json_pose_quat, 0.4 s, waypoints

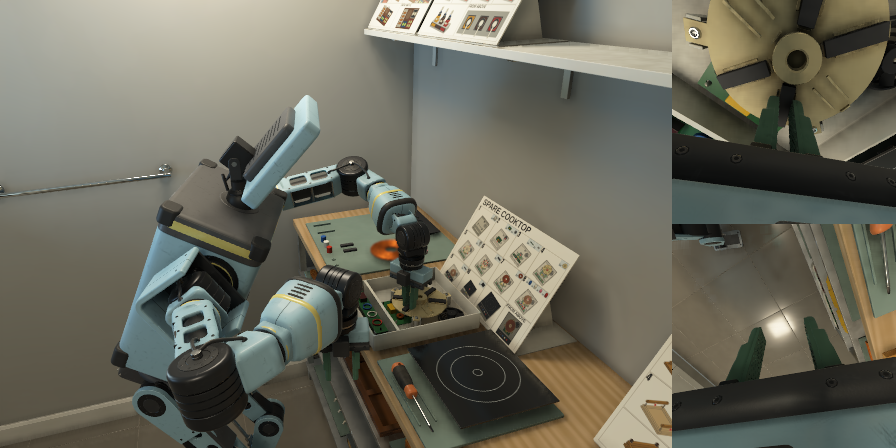R 352 -309 151, -1 1 -100, 100 5 -1, 44. L 531 84 55, -2 -1 -100, 75 -67 -1, 13. Base. Camera 395 -1115 855, -5 91 -42, 100 3 -4
{"right": {"position": [0.352, -0.309, 0.151], "rotation": [0.007, -0.690, -0.723, -0.002], "gripper": 0.044}, "left": {"position": [0.531, 0.084, 0.055], "rotation": [0.002, 0.912, 0.409, -0.012], "gripper": 0.013}, "base": [0.000, 0.000, 0.000]}

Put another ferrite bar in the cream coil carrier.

{"left": {"gripper": 0.028}}
